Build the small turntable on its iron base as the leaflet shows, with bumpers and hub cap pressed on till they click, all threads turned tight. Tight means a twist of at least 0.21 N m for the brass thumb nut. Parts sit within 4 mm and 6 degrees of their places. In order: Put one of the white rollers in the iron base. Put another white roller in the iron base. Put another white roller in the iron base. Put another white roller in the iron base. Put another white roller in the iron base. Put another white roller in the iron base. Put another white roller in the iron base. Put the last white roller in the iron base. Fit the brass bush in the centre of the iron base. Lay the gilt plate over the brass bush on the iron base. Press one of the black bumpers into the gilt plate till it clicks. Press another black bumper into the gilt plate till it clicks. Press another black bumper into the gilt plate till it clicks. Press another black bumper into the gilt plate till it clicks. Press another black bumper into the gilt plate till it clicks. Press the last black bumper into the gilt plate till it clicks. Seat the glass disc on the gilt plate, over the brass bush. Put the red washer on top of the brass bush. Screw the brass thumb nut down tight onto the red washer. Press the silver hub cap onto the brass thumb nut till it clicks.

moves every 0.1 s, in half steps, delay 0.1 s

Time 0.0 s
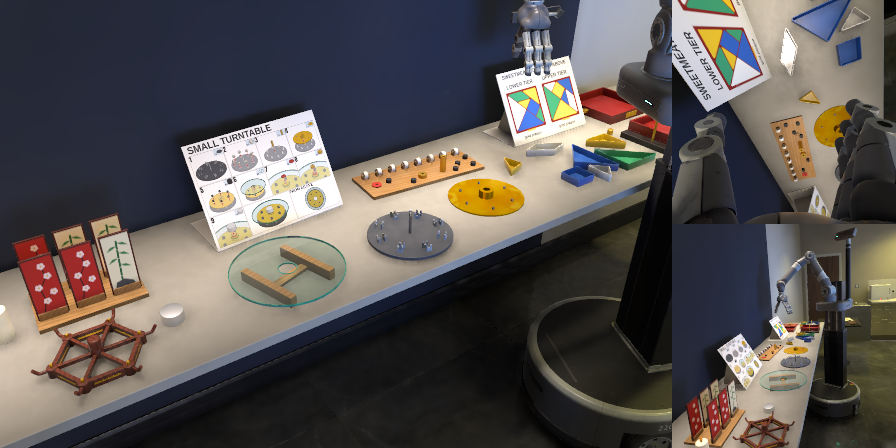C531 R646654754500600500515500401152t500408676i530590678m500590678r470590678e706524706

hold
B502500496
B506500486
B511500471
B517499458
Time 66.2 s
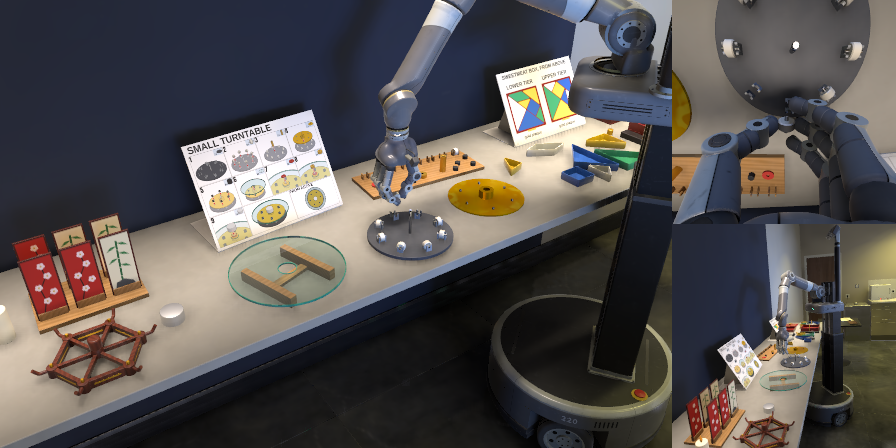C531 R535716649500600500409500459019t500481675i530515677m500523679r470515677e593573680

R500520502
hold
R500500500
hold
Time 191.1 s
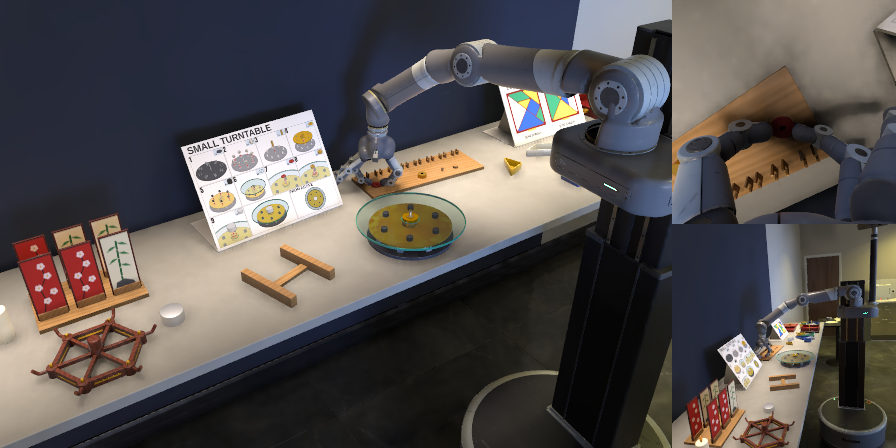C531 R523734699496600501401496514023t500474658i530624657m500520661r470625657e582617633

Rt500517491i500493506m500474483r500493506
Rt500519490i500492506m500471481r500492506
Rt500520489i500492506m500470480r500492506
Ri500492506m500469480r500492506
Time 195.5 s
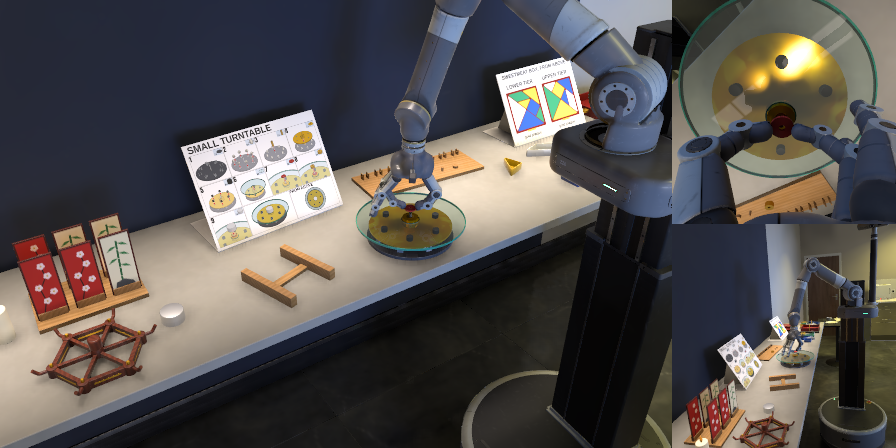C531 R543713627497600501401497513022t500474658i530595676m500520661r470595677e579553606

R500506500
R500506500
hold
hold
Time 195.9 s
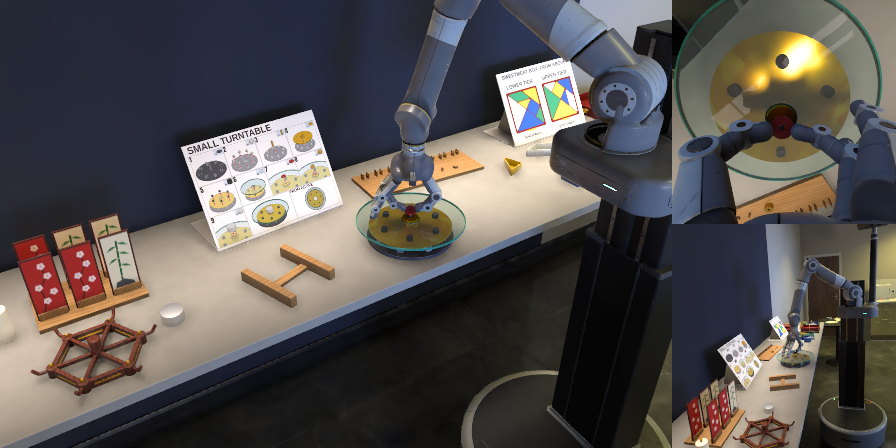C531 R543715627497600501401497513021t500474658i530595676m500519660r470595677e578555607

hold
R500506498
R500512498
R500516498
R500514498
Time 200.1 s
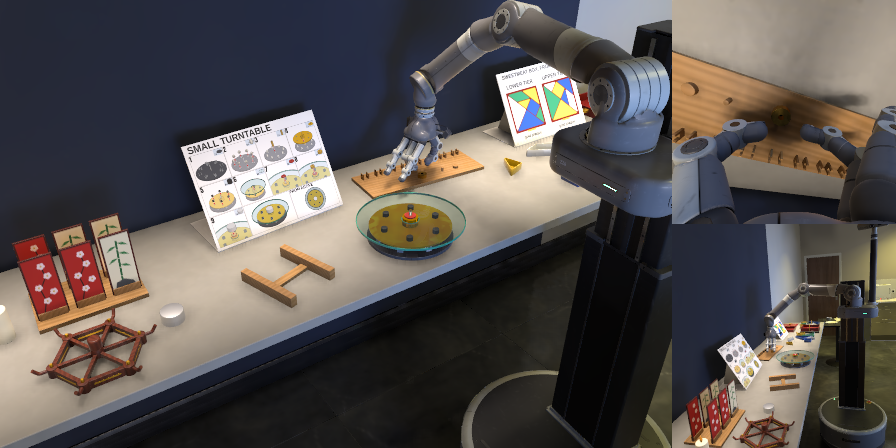C531 R560725712498600498427497432039t500467658i530623659m500530660r470624657e608598647

R506528499
R506534499
R500528500
R500522498
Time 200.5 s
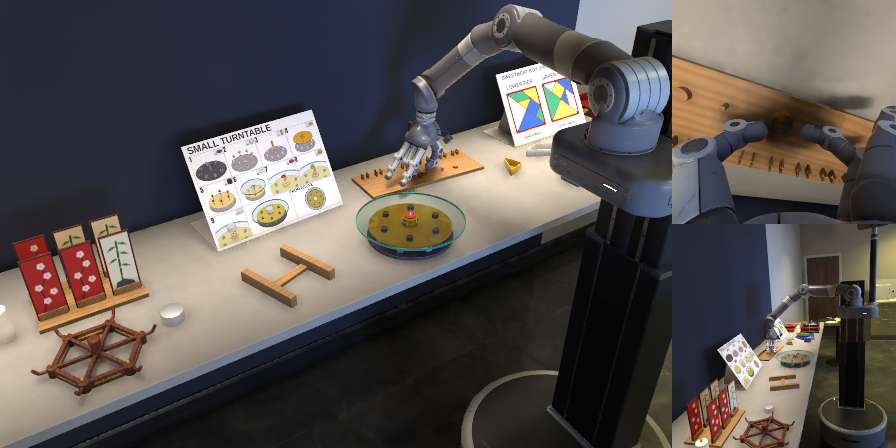C531 R561730712497600498427496432039t500467658i530623659m500530660r470624657e608602648

R500512500
R500506500
hold
hold
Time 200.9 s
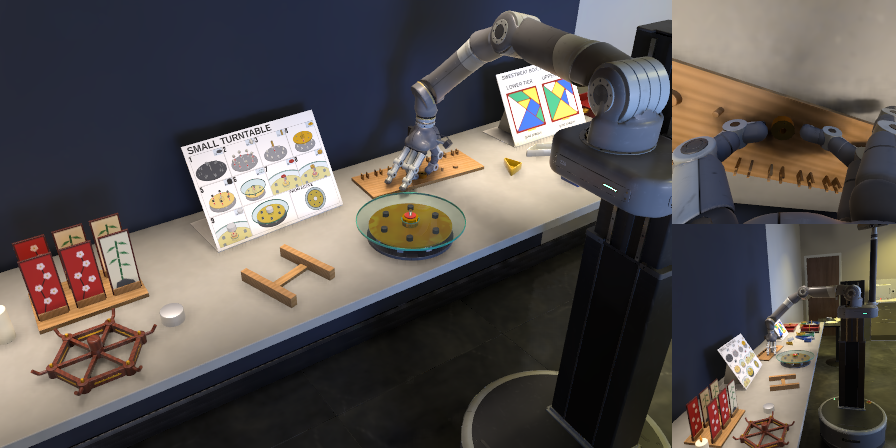C531 R561734712497600498427496432039t500467658i530623659m500530660r470624657e608605648

Rt500505500i500502498m500495500
hold
Rt500505500m500495500
Rm500495500
Rt500503500m500495500
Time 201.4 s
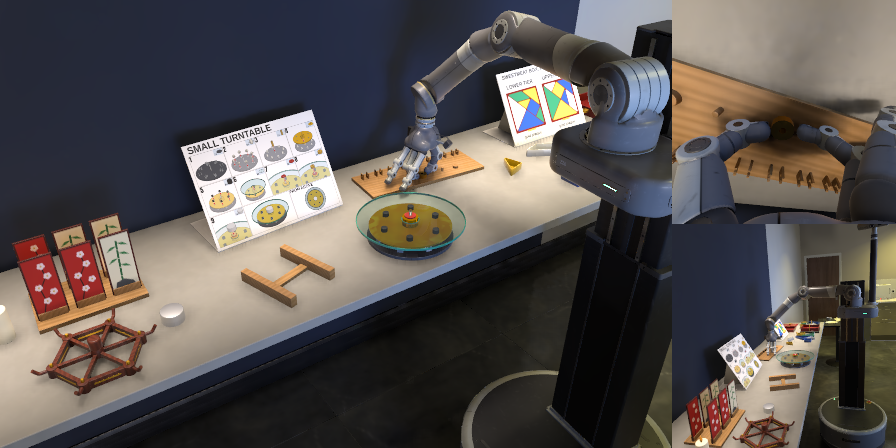C531 R561734712497600498427496432031t500471658i530622659m500526660r470624657e607605648

Rt500503500m500495500
Rt500499500m500499500
Rt500505497i500501499m500489495r500497503
Rt500513493i500497502m500478488r500493506
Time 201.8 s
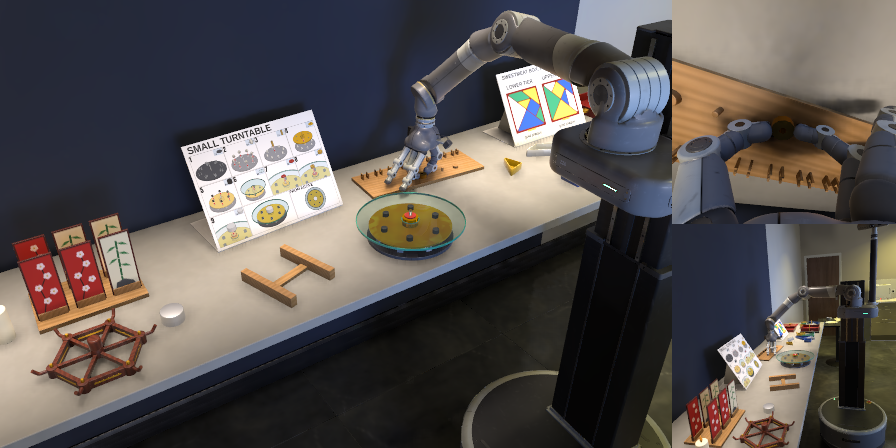C531 R561734711497600498427496432026t500473658i530622659m500522660r470624657e607605648

Rt500518490i500493505m500472482r500493506
R502486500i500492506m500474484r500492506
R502462500t500519491i500495504m500472484r500492506
R499430494500498500500i500498501r500492506
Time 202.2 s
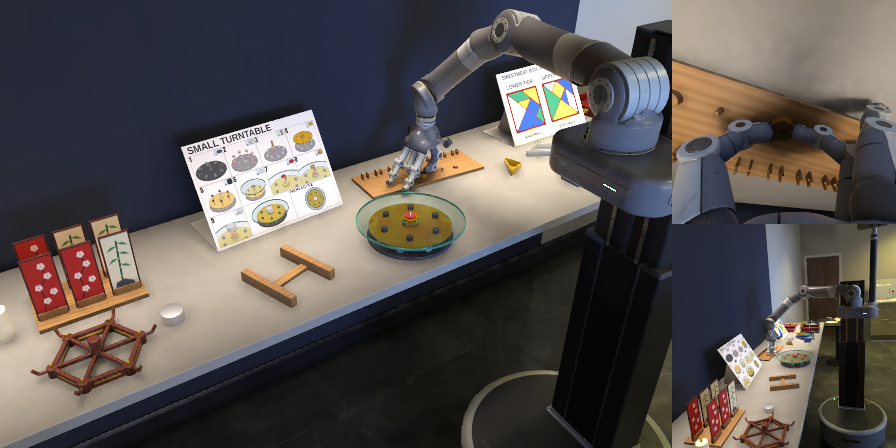C531 R561732711497600498427496432022t500474657i530610669m500520659r470616664e608604648

R496402480500494500500r500492505
R492396459498484500500m500472483r500492505
R486404431498472500500i500502498r500492505
R484428407498462500500r500492505e515404473
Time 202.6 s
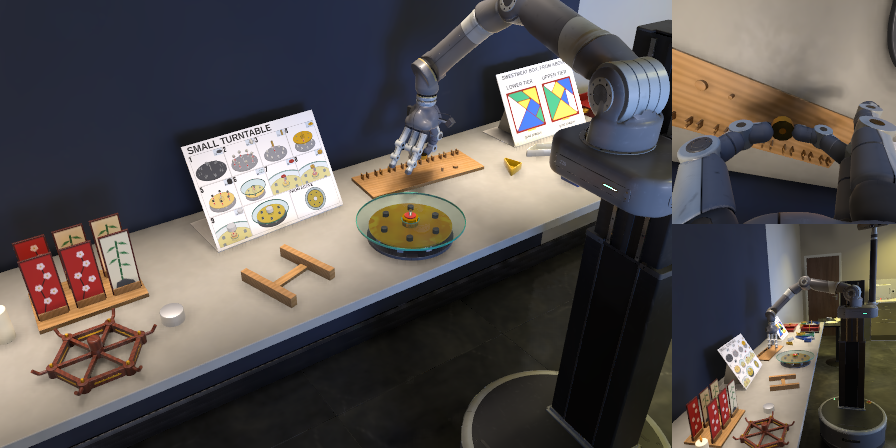C531 R559712705496600498433496426022t500475657i530604673m500520659r470606671e610585646

R479454392498456498500e509422472
R477476382498452498500
R476490378498450498500
R476498376498450498500
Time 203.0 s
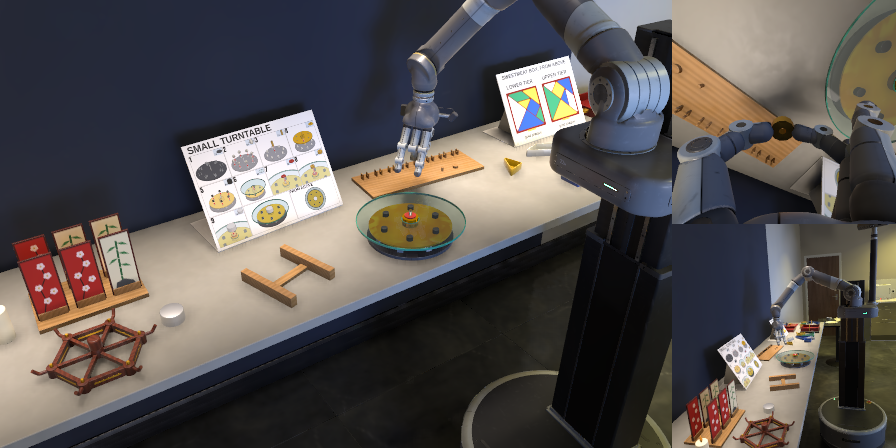C531 R555703681497600497462496408022t500475657i530602674m500520659r470600675e612566639

R476498376498450500500
R476500378498450500500
R476502378498450498500
R477506382498452498500
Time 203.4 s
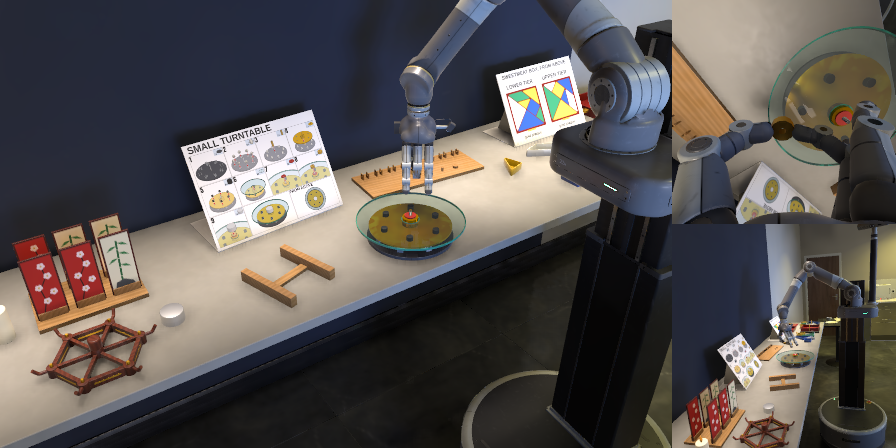C531 R549703654499600496499496400022t500475657i530602674m500520659r470599675e607558632

R478510388498456500500
R483518403498462500500
R487528423498468498500
R490536451500478498500
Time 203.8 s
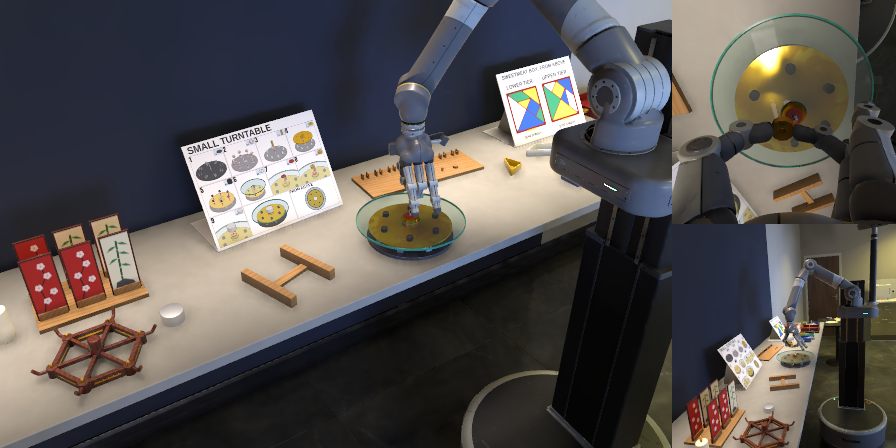C531 R545706631501600495531495405022t500475657i530602674m500520659r470599675e599555626

R496536478
R498526492498498500500
hold
hold
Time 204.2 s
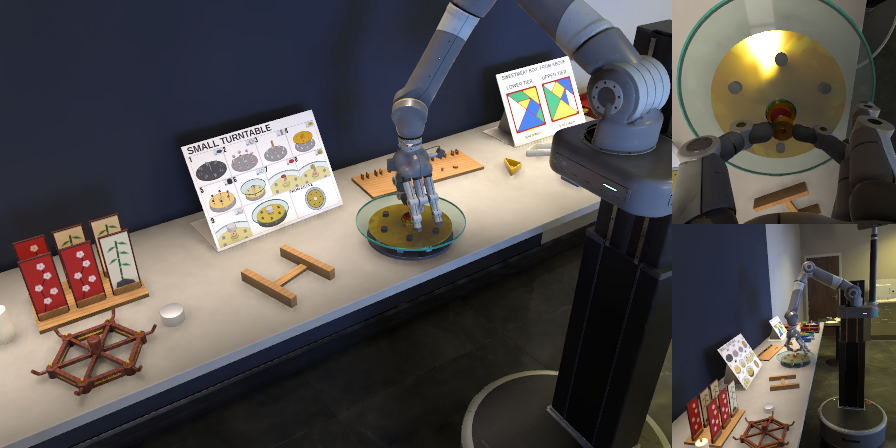C531 R544713626502600494538494408022t500475657i530602674m500520659r470599675e593559626

hold
hold
R500506500
R500512500
R500514498
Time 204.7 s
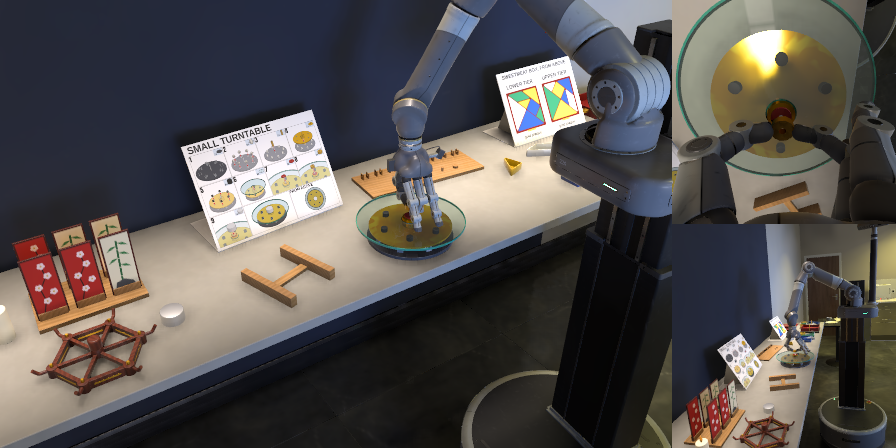C531 R544713626502600494538494408022t500475657i530602674m500520659r470599675e593560626

R500512498
R502512500
R502514498
R500510498
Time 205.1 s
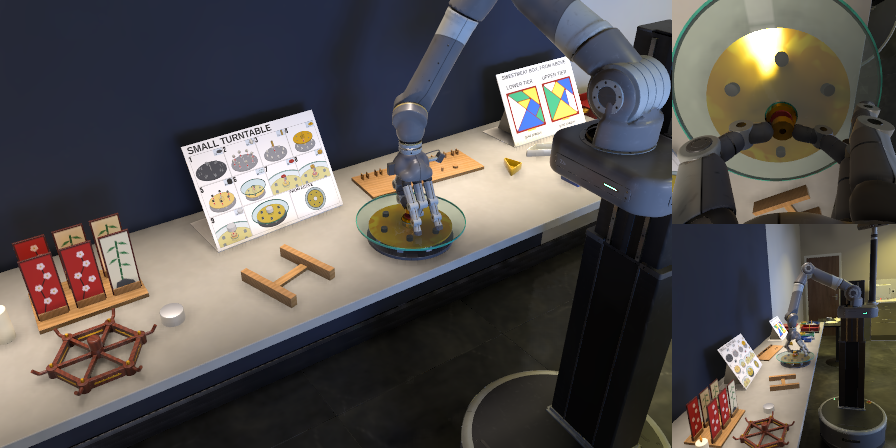C531 R544716626502600494538494408022t500475657i530602674m500520659r470599675e592562626

R500506498
hold
R500504498500500500500
hold
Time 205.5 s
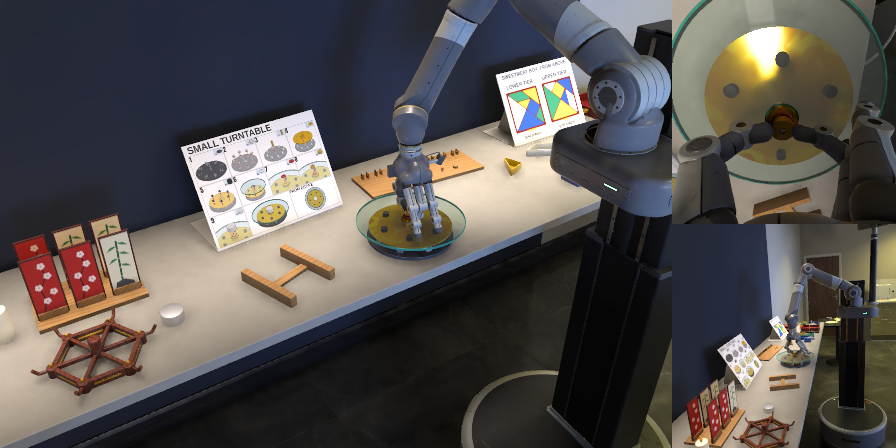C531 R544717626502600495538494408022t500475657i530602674m500520659r470599675e591562626

hold
R502504498500510500500
R502504498500524500500
R502502498498544498500
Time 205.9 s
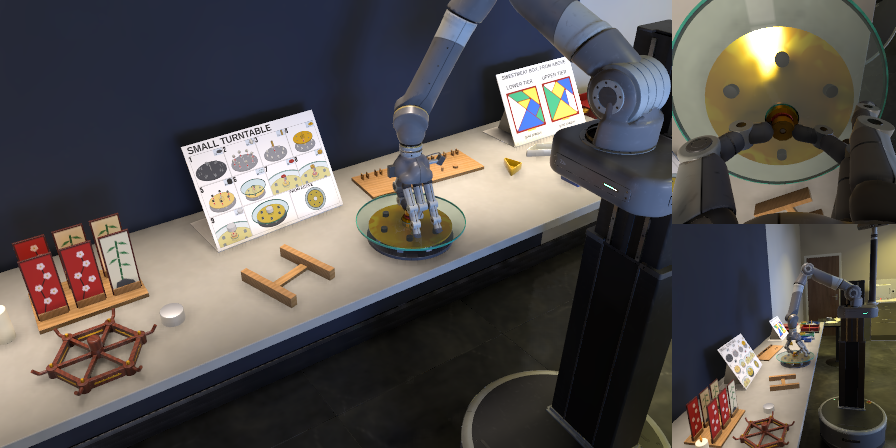C531 R544717626501600495535495406022t500475657i530602674m500520659r470599675e591562626

R502502498498562498500
R502502498498584500500
R500502498498604500500
R499502496498612500500
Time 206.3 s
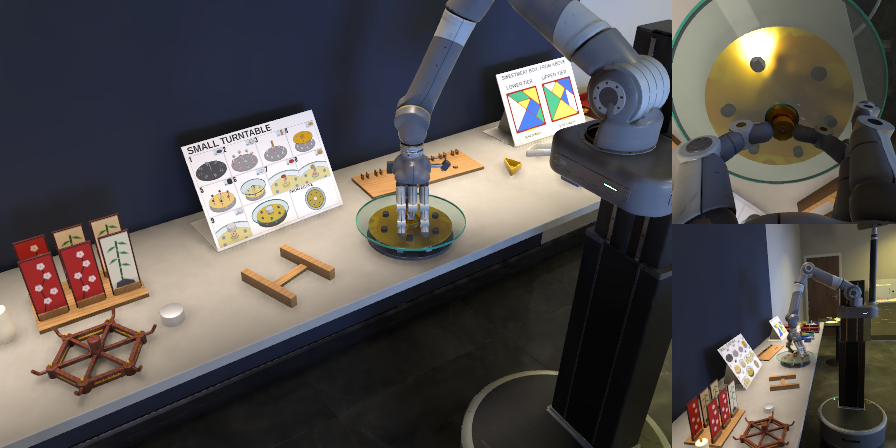C531 R543717627498600495490495401022t500475657i530602674m500520659r470599675e589560623

R499502496498612500500
R499502496498612500500
R499502496498614500500
R499502496498612500500
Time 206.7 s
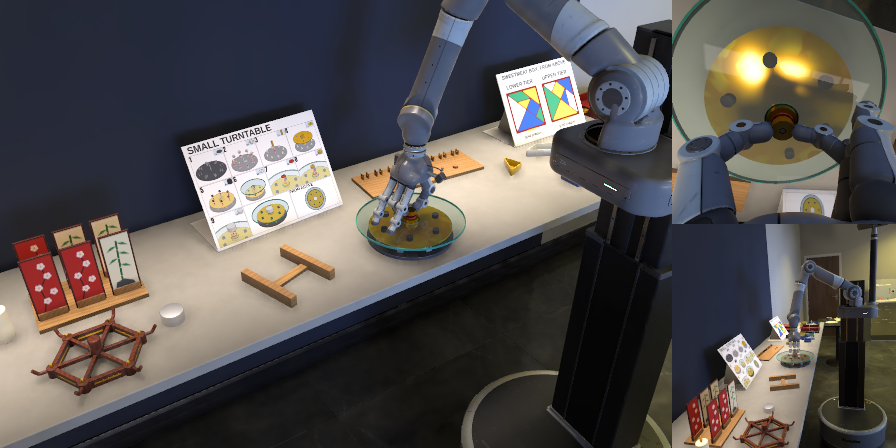C531 R543717627495600497418494443022t500475657i530602674m500520659r470599675e583557615

R499502496498612500500
R499502496500614500500
R499502496500612500500
R499502496500612502500
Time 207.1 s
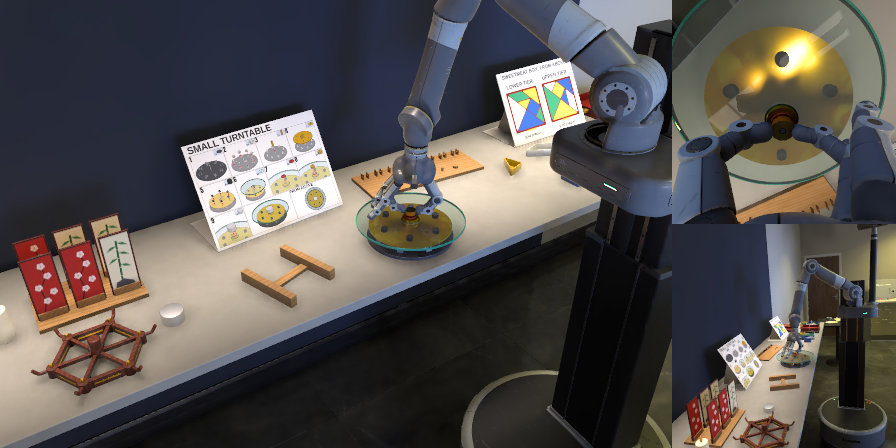C531 R543717627494600502403494525022t500475657i530602674m500520659r470599675e576556606

R497502496500612502500
R497502496500612502500
R497502496500612502500
R497500496500612500500
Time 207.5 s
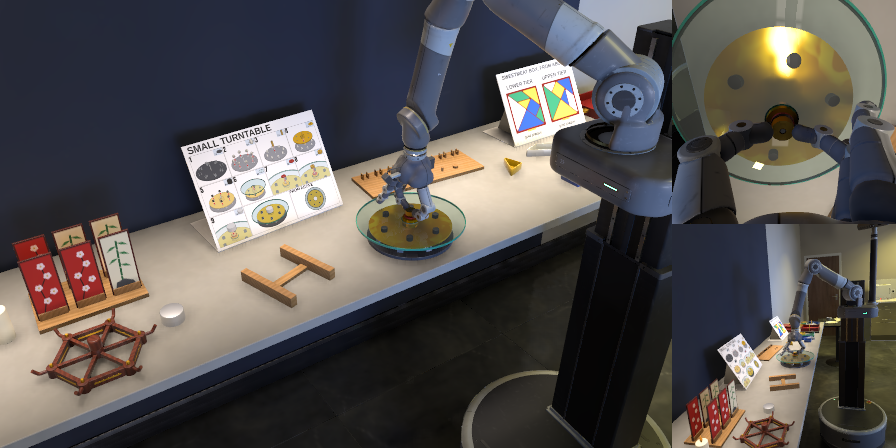C531 R544717628497600505455494589022t500475657i530602674m500520659r470599675e569557595

R498500498500612500500
R498500498502614500500
R498500498502612500500
R498500498502612500500e470530441
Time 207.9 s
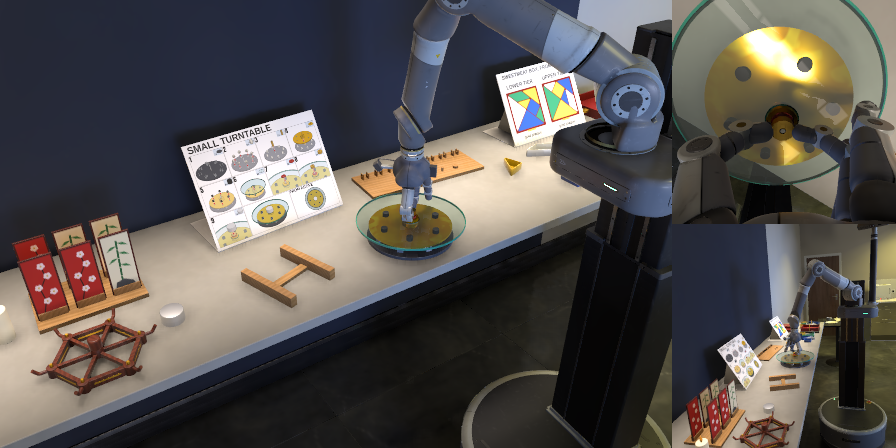C531 R544717627502600505539495592022t500475657i530602674m500520659r470599675e561561582

R498500498502612500500
R498500498502614500500
R498500498500614500500
R498500498500612500500
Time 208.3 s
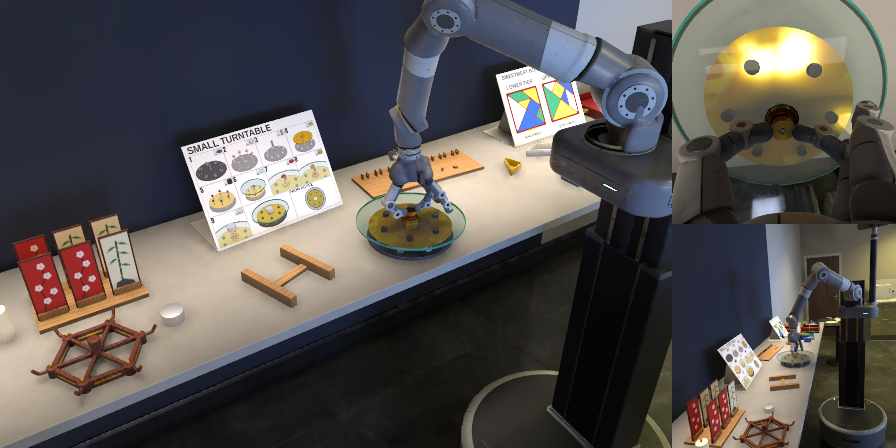C531 R544717627506600502595494530022t500475657i530602674m500520659r470599675e554568570

R498500498500610500500
R498500498502610500500
R500500498500610500500
R500500498500612500500
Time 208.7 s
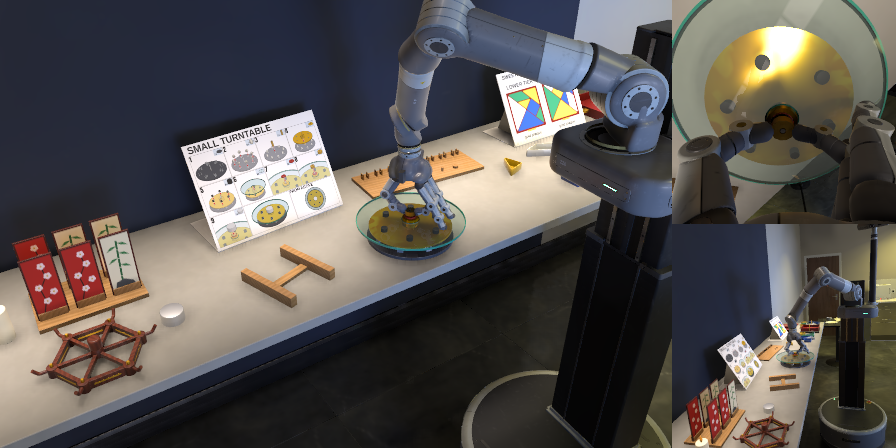C531 R544717626504600497585495447022t500475657i530602674m500520659r470599675e550576562

R500500498500612500500e491528477
R500500498500610500500
R500500498498602500500
R500500498498562500500
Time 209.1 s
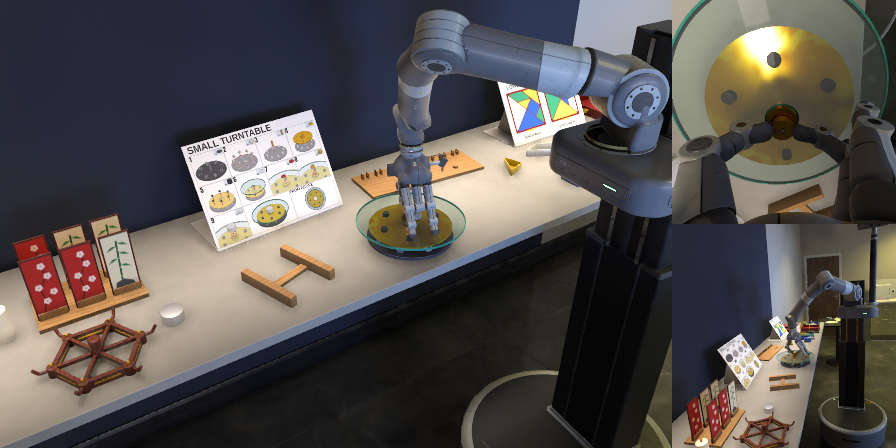C531 R544717626500600495515495401022t500475658i530602674m500520659r470599675e548582556

R500500498500520498500
R501500496500502498500
hold
R500500500500500500500
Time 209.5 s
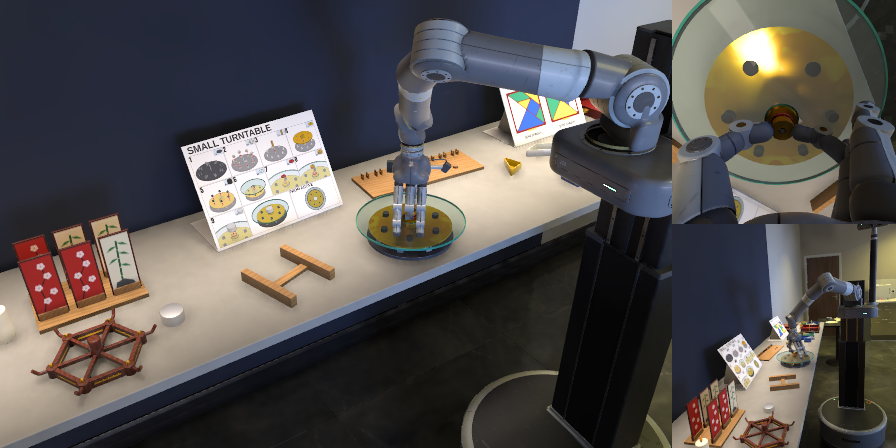C531 R544717627499600495487495401022t500474658i530602674m500520659r470599675e548585554

hold
hold
hold
R500500500500500500500
hold
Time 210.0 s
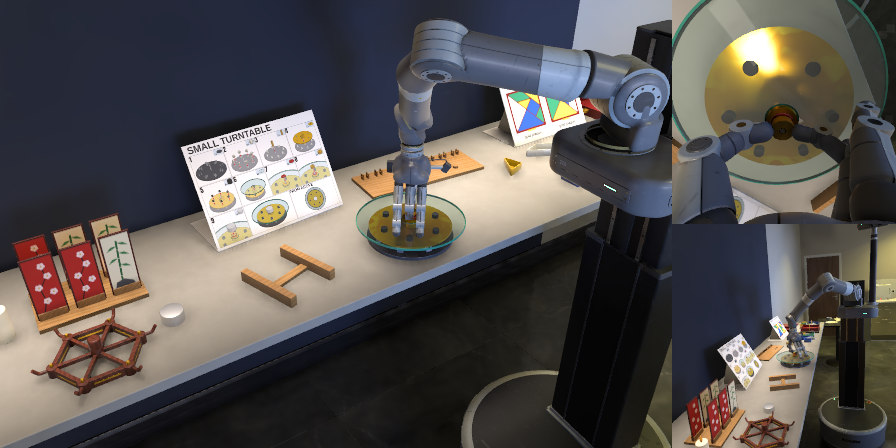C531 R544717627499600495486495401022t500475658i530602674m500520659r470599675e548585554

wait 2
Ri500506497m500473483
R500500498500494500500t500509496i500503498m500486493
R501500496498488500500t500499500i500499500m500499500
R501500496498484500500t500498500i500496503m500501500
